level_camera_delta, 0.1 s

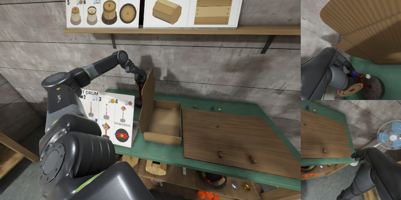R 441 322 46, 0 100 0, 74 0 67, 96, tips 15 -12 123, 21 106 124, 4 106 125, -13 107 122, -28 104 102. L -68 377 644, -1 100 10, -93 3 -36, 2, tips 16 -33 124, 17 -57 126, 6 -45 63, -10 -43 56, -22 -41 51. Base. Head 48 38. Camera 599, -1 63 78, 100 2 0

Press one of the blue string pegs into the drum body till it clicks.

R500500500t500500500 L501503499501500500498t501488497i502512496r500500500l500500500 B500500500 E500500
